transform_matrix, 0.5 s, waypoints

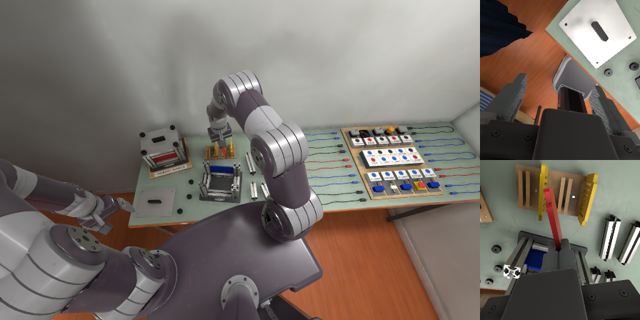R 499 -142 158, 1 0 -100, 0 -100 0, 5. L 310 322 216, 1 1 -100, 25 -97 0, 94. Base. Camera 4 -25 889, 45 -20 -87, -39 -92 0
right matrix: 1.000 -0.002 0.010 0.499 -0.002 -1.000 0.003 -0.142 0.010 -0.003 -1.000 0.158; gripper: 0.005
left matrix: 0.968 0.250 0.006 0.310 0.250 -0.968 0.005 0.322 0.007 -0.003 -1.000 0.216; gripper: 0.094
base: 0.000 0.000 0.000

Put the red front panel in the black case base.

right matrix: 0.856 0.517 -0.005 0.410 0.517 -0.856 -0.005 -0.105 -0.007 0.001 -1.000 0.217; gripper: 0.000
left matrix: 0.968 0.249 0.008 0.310 0.249 -0.968 0.006 0.322 0.009 -0.004 -1.000 0.216
